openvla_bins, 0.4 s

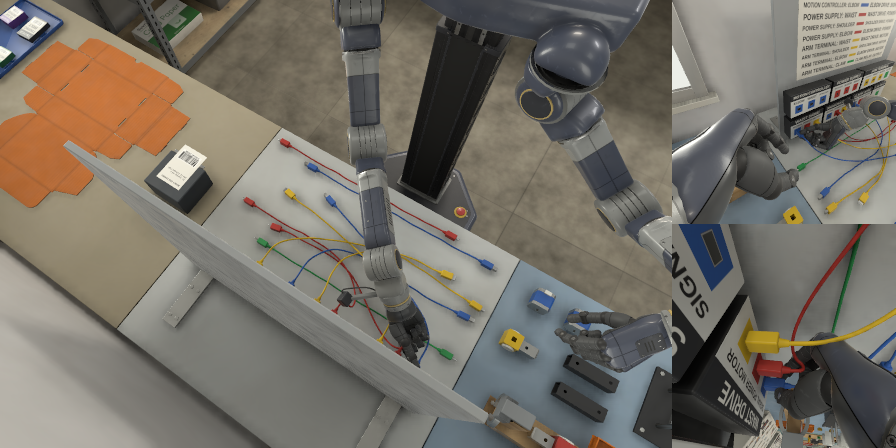R 167 300 935, 32 90 -31, 17 27 95, 0, tips 11 37 123, 16 59 126, 6 45 63, -10 43 56, -22 42 51. L 408 179 764, -48 -3 88, 73 -56 39, 12, tips 14 -28 124, 15 -66 126, 6 -43 74, -10 -40 66, -22 -39 60. Base. Camera 1056, -3 -38 -92

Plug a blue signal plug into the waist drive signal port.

130 127 132 128 128 128 30 125 95 141 122 163 143 128 127 137 128 127 133 128 126 134 78 98 141 128 128 128 31 128 128 128 128 128 128 128 128 128 128 128 128 128 128 128 128 128 128
